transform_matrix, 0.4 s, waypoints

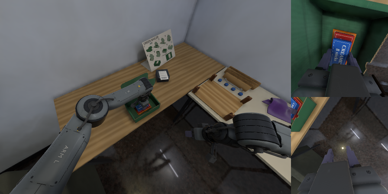R 344 -250 211, 21 12 -97, 0 -99 -12, 44. L 598 26 56, 6 4 -100, -83 -55 -8, 52. Base. Head 0 57. Camera 230 0 758, 54 0 -84, 0 -100 0
right matrix: 0.978 -0.002 0.208 0.344 -0.028 -0.992 0.120 -0.250 0.206 -0.123 -0.971 0.211; gripper: 0.044
left matrix: 0.553 -0.830 0.065 0.598 -0.833 -0.552 0.044 0.026 0.000 -0.078 -0.997 0.056; gripper: 0.052
base: 0.000 0.000 0.000
head: 0.001 1.000

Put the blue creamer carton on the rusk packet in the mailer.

left matrix: 0.552 -0.831 0.067 0.598 -0.834 -0.551 0.044 0.027 0.000 -0.080 -0.997 0.055; gripper: 0.068
head: 0.004 0.999
